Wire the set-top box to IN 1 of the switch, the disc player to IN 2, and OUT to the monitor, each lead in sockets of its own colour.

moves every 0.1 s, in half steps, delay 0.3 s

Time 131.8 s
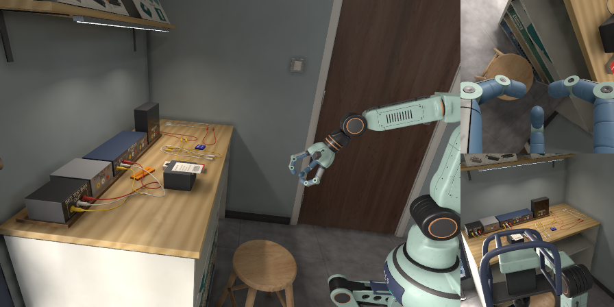C522 R565609467444583505466472590031t500476632i520512633m479512633e682536444

B488473500
B489476500
B490479500
B491483500
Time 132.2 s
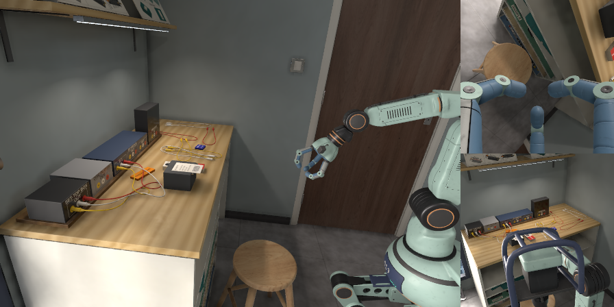C522 R573609480444583505466472590031t500476632i520512633m479512633e690536456

B493486500
B495489500
B497492499
B498496499
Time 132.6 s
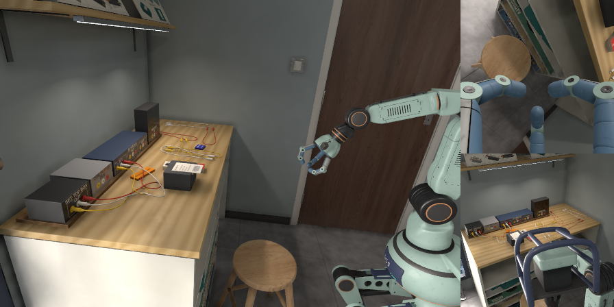C522 R577609487444583505466472590031t500476632i520512633m479512633e694536464

hold
B501498501
B503496501
B504493500
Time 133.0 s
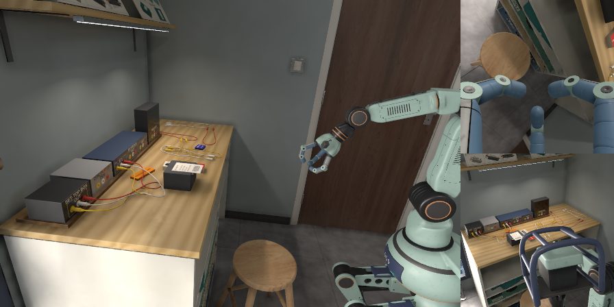C522 R578609489444583505467472590031t500476632i520512633m479512633e695536466

B505490499
B506488500
B507486500
B508484500
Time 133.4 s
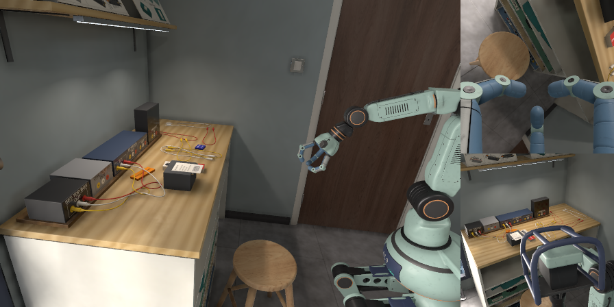C522 R577609491444583505467472590031t500476632i520512633m479512633e694536469

B509482500
B510480500
B512478500
B513476500
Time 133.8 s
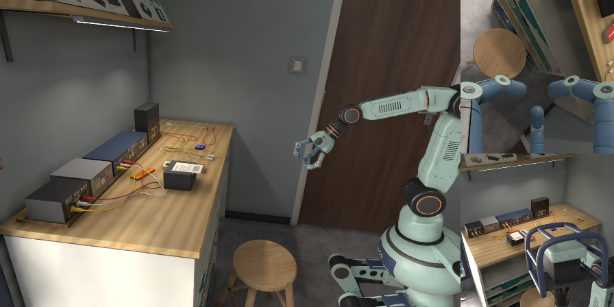C522 R574609499444583505467472590031t500476632i520512633m479512633e691536476

B514474500
B514472500
B515471500
B516469500
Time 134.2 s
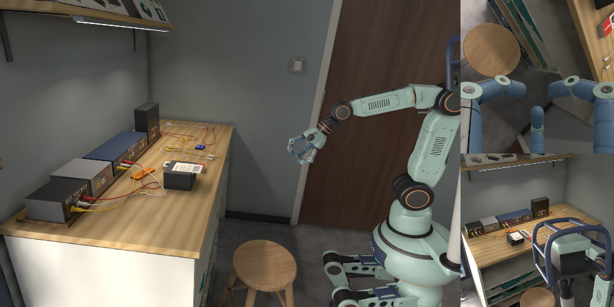C522 R570609509444583505467472590031t500476632i520512633m479512633e687536487

B517467500
B518466500
B518466500
B519464500
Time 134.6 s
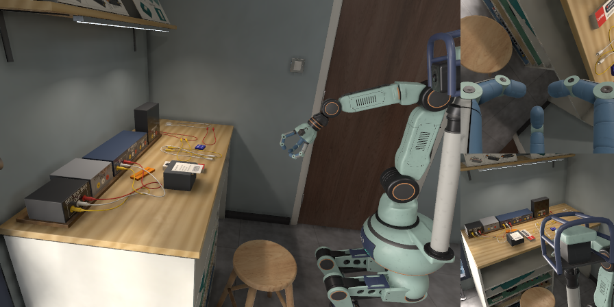C522 R564609524444583505467472590031t500476632i520512633m479512633e681536501

B519463500
B520462500
B520462499
B520461499
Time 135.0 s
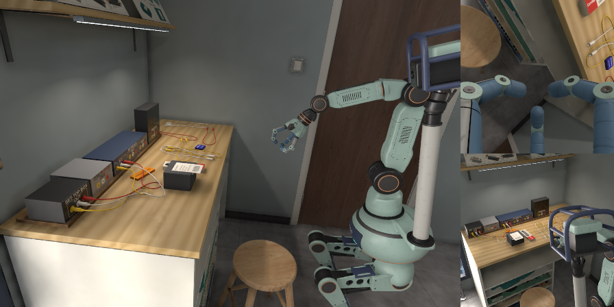C522 R557609540444583505467472590031t500476632i520512633m479512633e674536517

B520461500
B521460500
B521460500
B521461500
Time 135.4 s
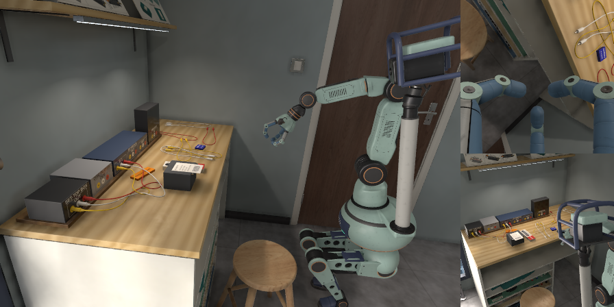C522 R549609561444583505467472590031t500476632i520512633m479512633e667536535

B521461500
B520461500
B520460500
B520461500
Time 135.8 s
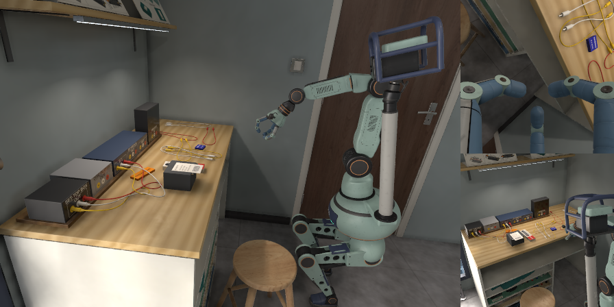C522 R542609576444583505467472590031t500476632i520512633m479512633e659536553

B520462500
B520463500
B519464500
B518465500
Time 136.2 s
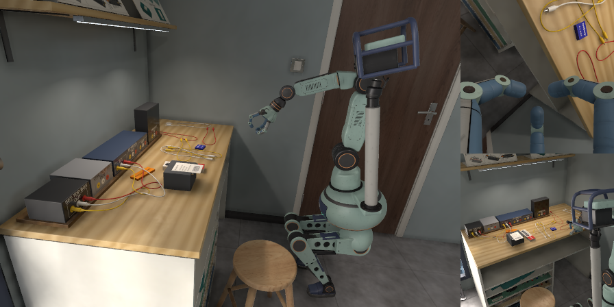C522 R535609594444583505467472590031t500476632i520512633m479512633e652536571

B517466500
B517468500
B516469500
B515471500
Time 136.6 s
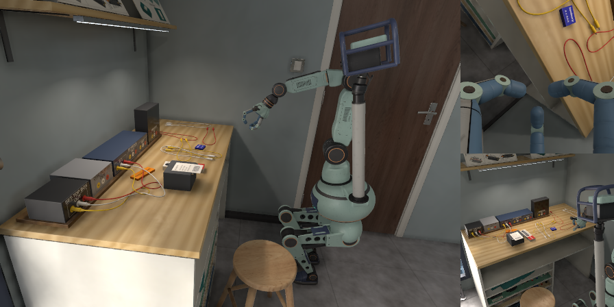C522 R528609611444583505467472590031t500476632i520512633m479512633e645536588

B515472500
B514474500
B513476500
B511478500
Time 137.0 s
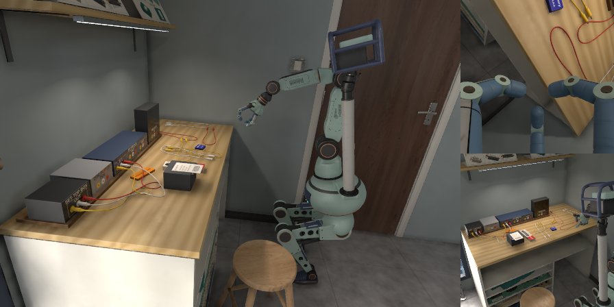C522 R523609624444583505467472590031t500476632i520512633m479512633e640536601

B510480500
B510481500
B509483500
B507486500
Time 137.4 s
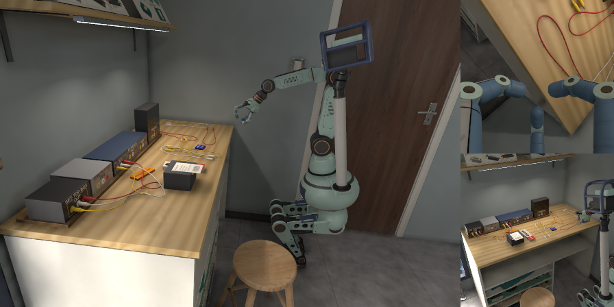C522 R518609635444583505467472590031t500476632i520512633m479512633e635536612

B506489499
B505491499
B504493500
B502495501
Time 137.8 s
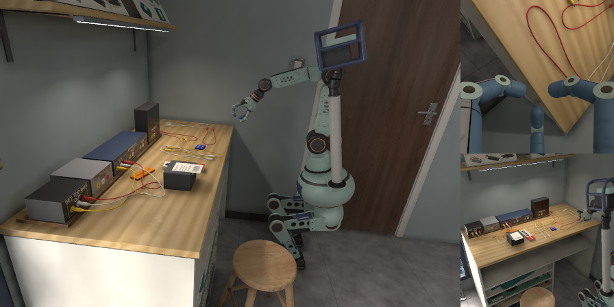C522 R516609642444583505467472590031t500476632i520512633m479512633e633536618

hold
hold
hold
hold
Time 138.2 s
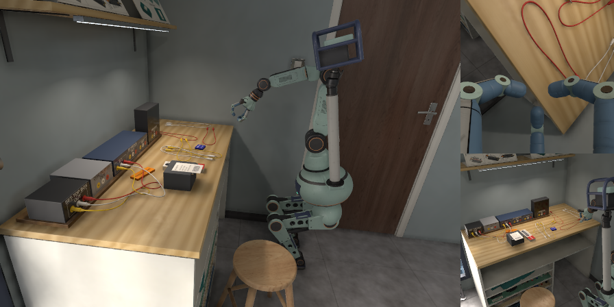C522 R515609644444583505467472590031t500476632i520512633m479512633e632536621

hold
B503501500
B511504500
B522508500
B534513501
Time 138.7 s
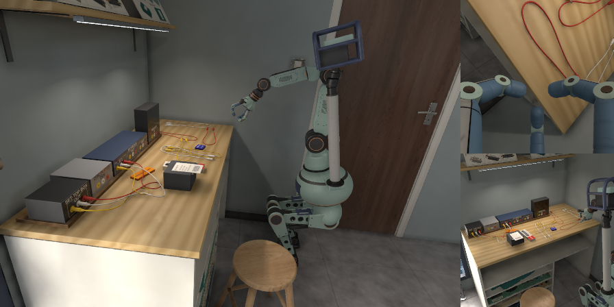C522 R515609644444583505467472590031t500476632i520512633m479512633e631536621

B544516501
B551519501
B556521500
B559522500
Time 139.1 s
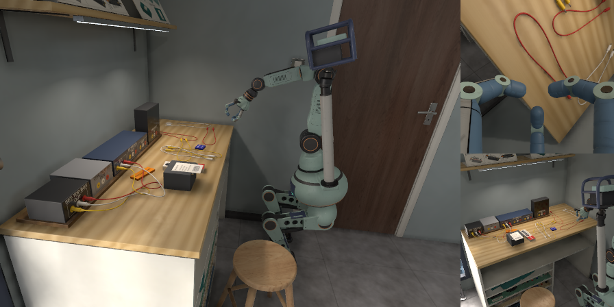C522 R501609640444583505467472590031t500476632i520512633m479512633e617536617

B560522501
B557521501
B552520501
B545517501
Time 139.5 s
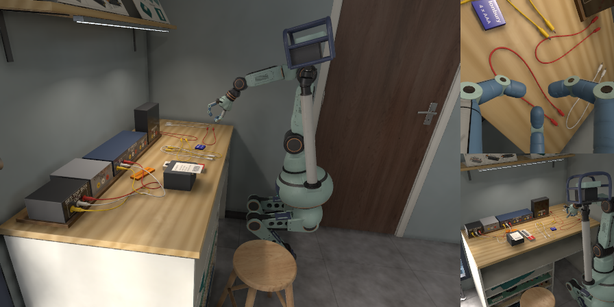C522 R474609632444583505466472590031t500476632i520512633m479512633e591536610

B536514501
B527510500
B516506500
hold
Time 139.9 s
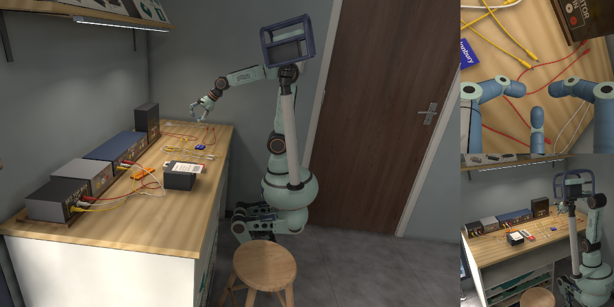C522 R453610626444583505466472590031t500476632i520512633m479512633e570536604

hold
hold
hold
hold
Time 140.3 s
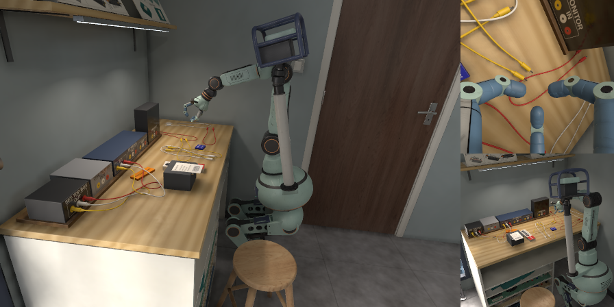C522 R449609625444583505466472590031t500476632i520512633m479512633e566536603

hold
R492516495500524498500
R485532489499548494500
R477540484497560494500
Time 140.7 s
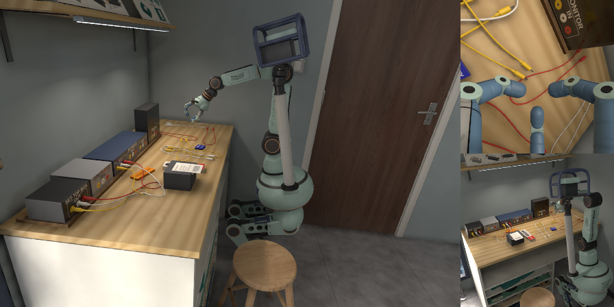C522 R449609625444583505466472590031t500476632i520512633m479512633e566536603

R477540486496564496500
R477540488498566496500
R477540490496568496500
R477542490496566498500
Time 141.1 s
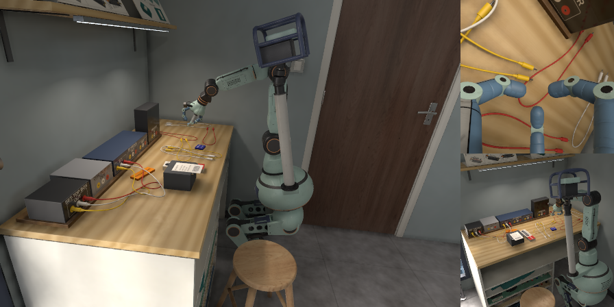C522 R445617623454586525504474597031t500476632i520512633m479512633e556536608

R477542490496566498500
R477542488494566497500
R477542488492564497500
R481538490494558497500
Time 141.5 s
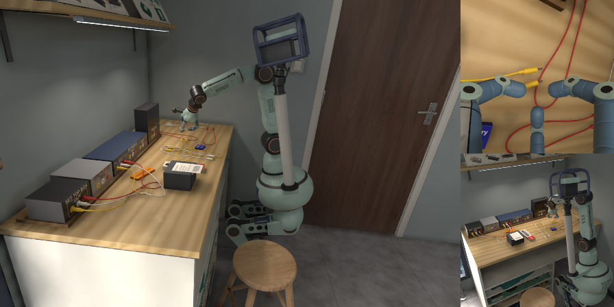C522 R441627621474587541550476583031t500476632i520512633m479512633e537541607

R484530495496548500500
R490518497498528500500
hold
hold
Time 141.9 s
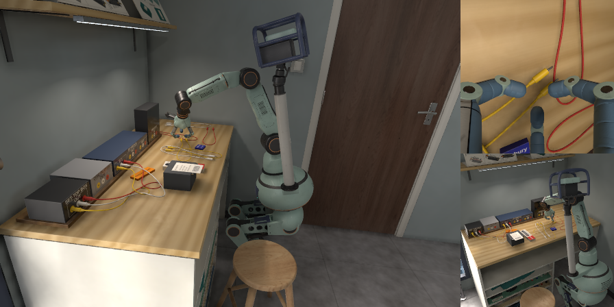C522 R437635619494590544580478556031t500476632i520512633m479512633e521548604

R500500500500500502500
R500500500
hold
hold
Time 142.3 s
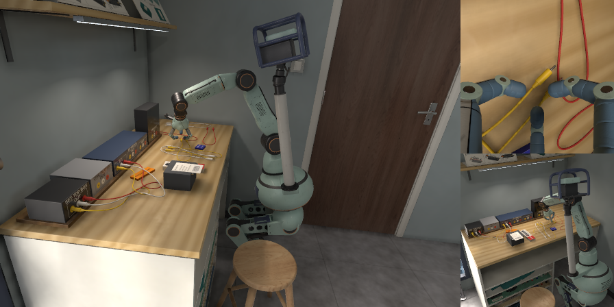C522 R437636619496590544582478552031t500476632i520512633m479512633e519549604

hold
R501516512500502500500t500504500i496498500m504497500
R502530524502504498500
R502532522502506498500t500504500i496498500m505498500
R501528512t500503500i496498500m505498500
